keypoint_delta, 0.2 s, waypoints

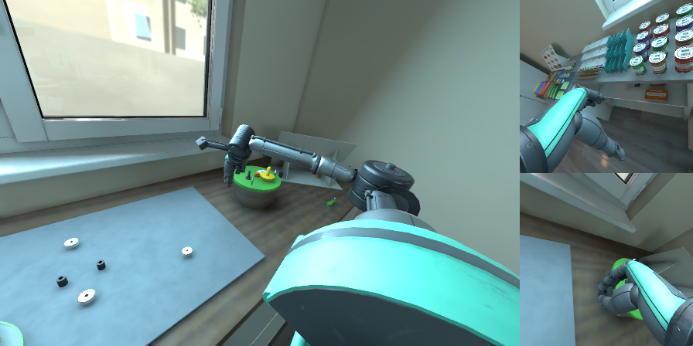R -51 336 582, 1 100 4, -16 -4 99, 5, tips 15 35 124, 25 56 126, 6 56 125, -10 42 56, -22 42 51. L -476 266 -306, 0 100 0, 100 0 -2, 96, tips 15 12 123, 21 -106 124, 4 -106 125, -13 -107 122, -28 -104 102. Base. Head -59 20. Camera 478, 8 44 90, 98 -17 0

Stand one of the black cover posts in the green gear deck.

R512477547498500505500500494t501510497i498493497m500496498r500500500l501500500 L500500500 B500500500 E501500
